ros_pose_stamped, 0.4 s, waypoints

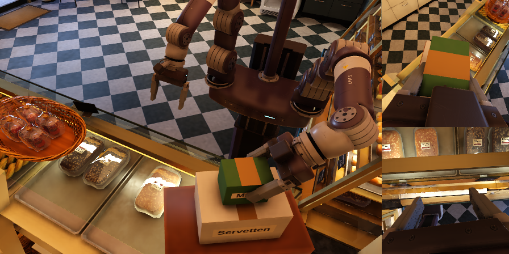R 387 -260 126, 33 -4 -94, 11 -99 8, 94. L 645 100 238, 40 -63 -66, -85 -53 -1, 73. Camera 988 123 724, -63 -30 -72, -45 89 2
right_pose: {position: {x: 0.3869, y: -0.2597, z: 0.1256}, orientation: {x: 0.983, y: 0.061, z: 0.167, w: 0.031}}
right_gripper: {position: 0.0940}
left_pose: {position: {x: 0.6446, y: 0.1001, z: 0.2377}, orientation: {x: 0.797, y: -0.444, z: 0.361, w: 0.194}}
left_gripper: {position: 0.0727}

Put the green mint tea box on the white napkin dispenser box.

right_pose: {position: {x: 0.3881, y: -0.2597, z: 0.1252}, orientation: {x: 0.984, y: 0.063, z: 0.167, w: 0.029}}
left_pose: {position: {x: 0.6451, y: 0.0994, z: 0.2283}, orientation: {x: 0.797, y: -0.445, z: 0.360, w: 0.193}}
left_gripper: {position: 0.0670}
